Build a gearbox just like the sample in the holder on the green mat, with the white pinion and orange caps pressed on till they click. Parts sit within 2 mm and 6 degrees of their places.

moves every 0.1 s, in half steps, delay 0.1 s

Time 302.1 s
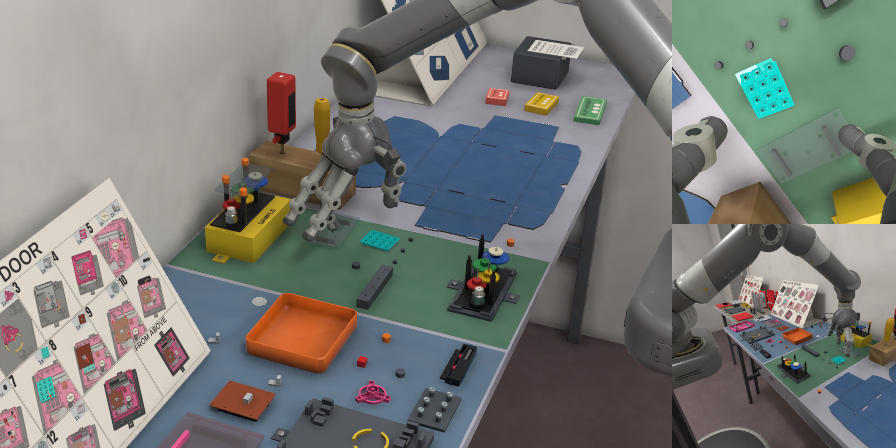C531 R513736662505600503421506439097t500439676i530624658m500559678r470624657e587619623

R458506518495436506500
R467504515496452504500
R477502510498466504500
R488502503500482502500
R498500502
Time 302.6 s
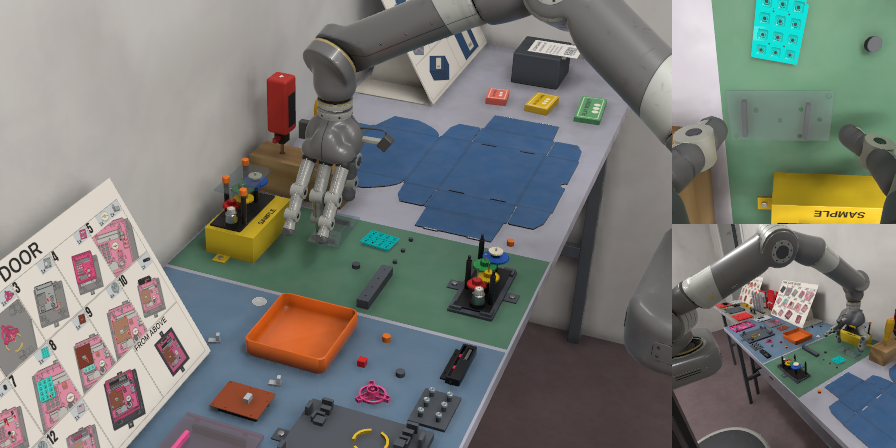C531 R503738666500600500463500407096t500439676i530624658m500559678r470624657e584628628

hold
hold
R502516502e503512510
R500534502e501520512
R500538500
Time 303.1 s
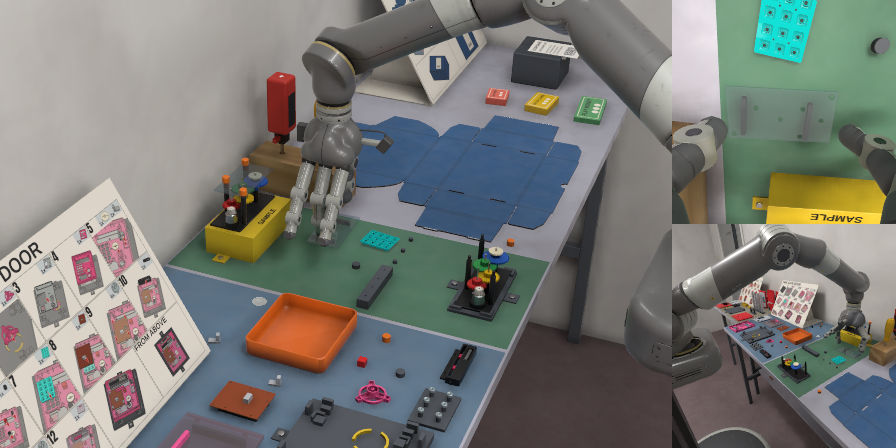C531 R503741667500600500464500407096t500439676i530624658m500559678r470624657e584631630

R500528498
R500514498500500502500
hold
hold
hold
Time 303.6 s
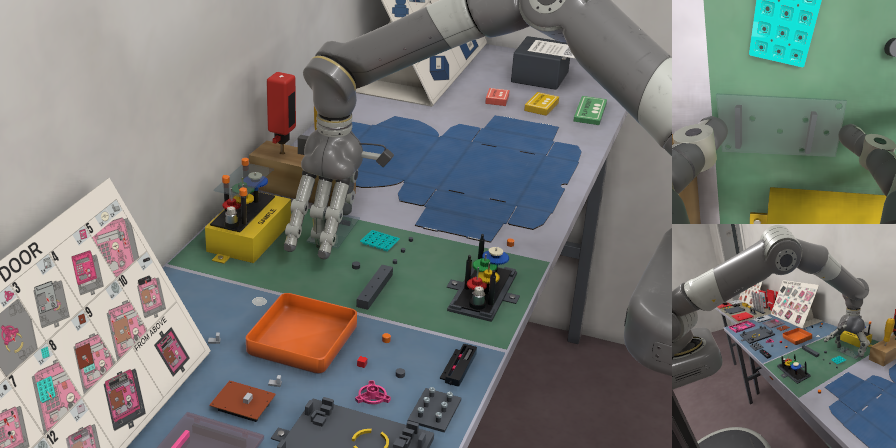C531 R503745667500600500464500407097t500439676i530624658m500559678r470624657e584632631

Rt500505500m500496500
hold
Rt500505500m500496500
Rm500495500
hold
Rt500502500m500495500
Rt500498500m500495500
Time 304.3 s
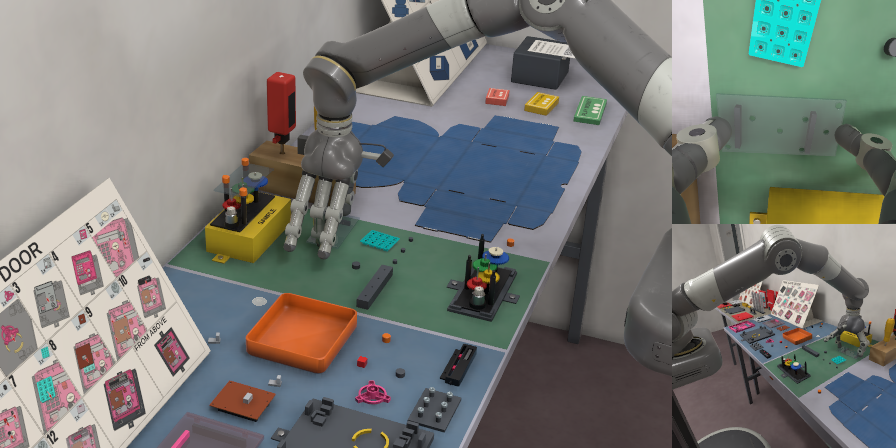C531 R503745667500600500464500407088t500443676i530624658m500554678r470624657e584632631

Rm500495500
Rm500495500
Rm500495500
Rm500495499
Rm500495497
Rt500502500m500498500
